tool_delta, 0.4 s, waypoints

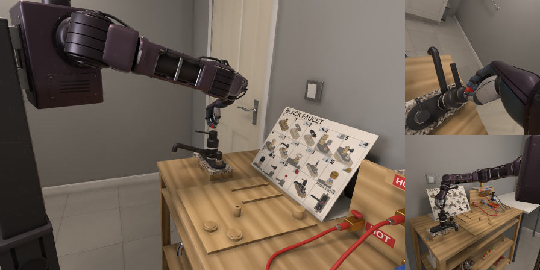R 51 276 973, 1 100 0, -77 1 63, 9, tips 13 29 105, 17 50 105, 4 52 105, -11 46 103, -23 47 92. Base. Camera 474, 1 31 95, 100 -3 0

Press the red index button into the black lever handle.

R500497502499499500491t500512496i500495498m500492497r500500500 B500500500
